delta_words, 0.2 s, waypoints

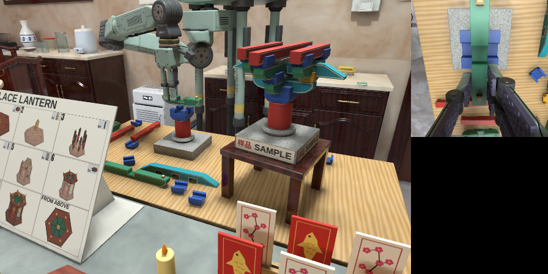R -112 230 908, 0 100 0, -43 0 -90, 19. Base. Camera 421, -1 39 92, 100 2 0

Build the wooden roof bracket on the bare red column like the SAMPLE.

R left 1 down 8 tipright 1 close 9
